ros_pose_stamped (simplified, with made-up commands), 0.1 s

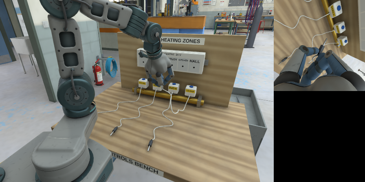R 521 -172 212, 39 -13 -91, 19 -96 22, 3, tips 0 -15 158, -23 0 96, 0 7 152, 16 0 128. Base. Camera -157 -320 516, 83 34 -45, 37 -93 -3
pose: {position: {x: 0.5210, y: -0.1717, z: 0.2117}, orientation: {x: 0.971, y: 0.116, z: 0.190, w: 0.090}}
gripper: {position: 0.0030}
thumb: {thumb_x: 0.0000, thumb_y: -0.0153, thumb_z: 0.1580}
index: {index_x: -0.0225, index_y: 0.0000, index_z: 0.0963}
middle: {middle_x: 0.0000, middle_y: 0.0067, middle_z: 0.1517}
ring: {ring_x: 0.0157, ring_y: 0.0000, ring_z: 0.1275}
base: {forward: 0.0000, left: 0.0000, turn_left: 0.000}

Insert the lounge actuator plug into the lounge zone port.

pose: {position: {x: 0.5470, y: -0.1480, z: 0.2242}, orientation: {x: 0.971, y: -0.029, z: 0.229, w: 0.057}}
gripper: {position: 0.0000}
thumb: {thumb_x: 0.0000, thumb_y: -0.0019, thumb_z: 0.1508}
index: {index_x: -0.0235, index_y: 0.0000, index_z: 0.0979}
middle: {middle_x: 0.0000, middle_y: -0.0130, middle_z: 0.1373}
ring: {ring_x: 0.0178, ring_y: 0.0000, ring_z: 0.1252}
